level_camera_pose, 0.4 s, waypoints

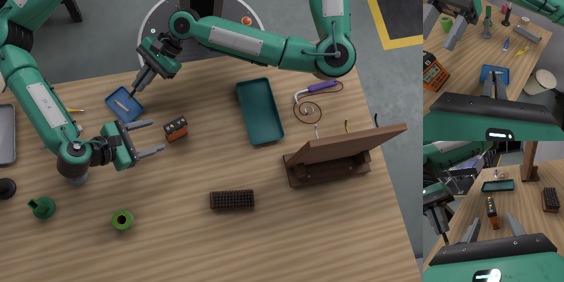R -95 1018 282, 80 45 40, 44 1 -90, 62. L -143 1047 428, -59 57 -57, -69 1 73, 7. Camera 1128, 5 97 26, 100 -5 0
R476754320580545540544501410062 L464762357441557443431501573007

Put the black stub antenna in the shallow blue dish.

R469744316582552522525501403062 L461764357427557464456500590000
